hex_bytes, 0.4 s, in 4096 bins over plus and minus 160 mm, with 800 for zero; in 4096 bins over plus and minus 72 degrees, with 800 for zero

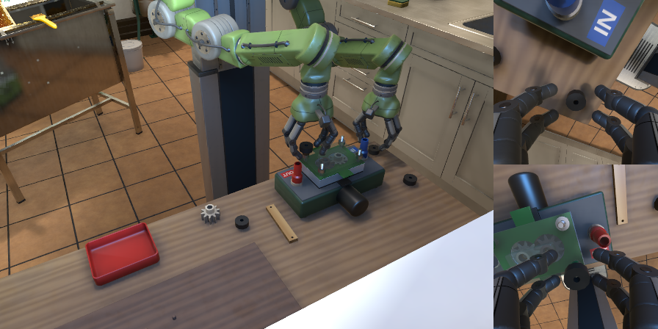R 132 550 763, 0 100 0, -97 0 -23, 42, tips 18 -29 147, 18 29 147, -18 29 146, -18 -29 146. L 343 629 906, 0 100 0, -78 0 63, 44, tips 18 30 147, 18 -30 147, -18 -30 147, -18 30 147. Base. Camera 1548, -2 61 79, 100 3 0

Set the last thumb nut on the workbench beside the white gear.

82D801802800800800AC1800800800800800800800800800800800800800800800800800800A5F800800800800800800800800800800800800800800800
